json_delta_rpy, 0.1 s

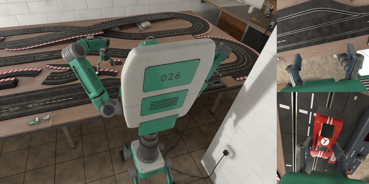R 428 -718 57, -1 -6 -100, -100 -2 1, 59. L 470 219 268, 0 0 -100, 0 -100 0, 116. Base. Camera -719 332 1080, 70 -23 -68, -29 -96 2

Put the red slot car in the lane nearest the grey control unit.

{"right": {"position": {"x": 0.5, "y": -1.8, "z": -5.8}, "grip": 0.42}, "left": {"position": {"x": 0.0, "y": 0.3, "z": -0.1}}}
